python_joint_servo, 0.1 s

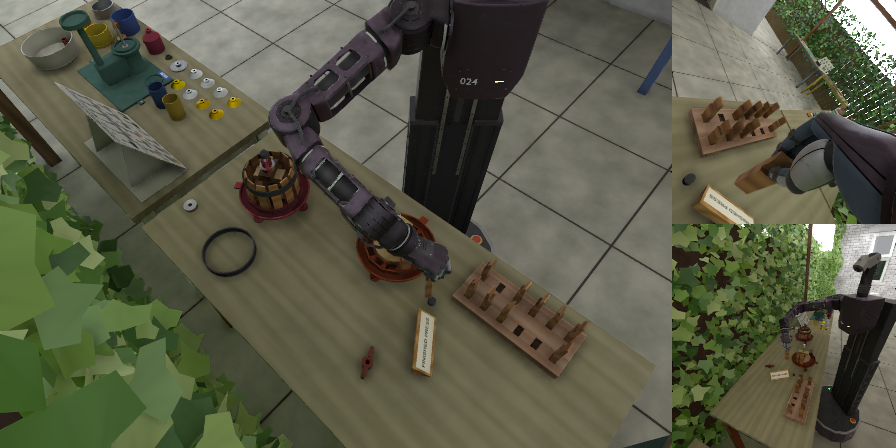R joints 67 51 -80 97 103 -48 -51, 488 -101 255, 10 11 -99, 12 99 12, 4, tips 13 31 104, 19 48 105, 6 48 105, -9 35 47, -18 35 43. Torso joints 809. Base. Camera 916 -206 1082, -54 -10 -83, -9 99 -7
arm.servo_j([1.162, 0.882, -1.394, 1.697, 1.803, -0.841, -0.891])
arm.gripper.move(0.004)
arm.move_thumb(0.013, 0.031, 0.104)
arm.move_index(0.019, 0.048, 0.105)
arm.move_middle(0.006, 0.048, 0.105)
arm.move_ring(-0.009, 0.035, 0.047)
arm.move_little(-0.018, 0.035, 0.043)
torso.move(0.809)
base.move(0.000, 0.000, 0.000)

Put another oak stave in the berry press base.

arm.servo_j([1.044, 1.032, -1.320, 1.698, 2.001, -0.934, -1.275])
arm.gripper.move(0.000)
arm.move_thumb(0.014, 0.045, 0.099)
arm.move_index(0.018, 0.041, 0.103)
arm.move_middle(0.005, 0.041, 0.102)
